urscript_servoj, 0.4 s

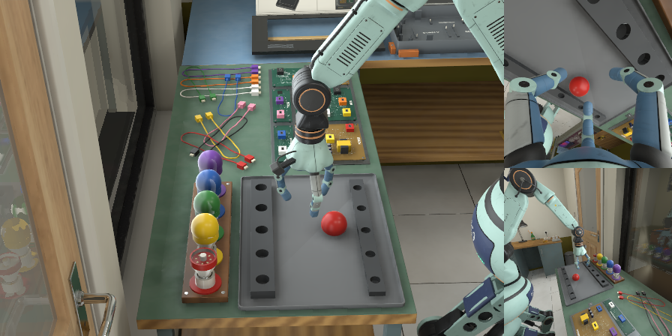R joints 1 19 115 0 36 77, 418 -6 106, 1 0 -100, 21 -98 0, 72, tips 0 -44 146, 38 22 147, -38 22 146. Torso joints 256. Base. Camera 504 1289 1061, 2 -83 -56, -100 0 -3
servoj([0.0153, 0.3350, 2.0128, 0.0056, 0.6274, 1.3432])
rq_move(127)
set_thumb([0.000, -0.044, 0.146])
set_index([0.038, 0.022, 0.147])
set_middle([-0.038, 0.022, 0.146])
set_torso([0.256])
set_base([0.000, 0.000, 0.0000])

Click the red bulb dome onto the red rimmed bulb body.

servoj([0.0712, 0.3206, 2.2098, 0.0255, 0.4498, 1.2045])
rq_move(125)
set_index([0.039, 0.023, 0.147])
set_middle([-0.038, 0.021, 0.146])
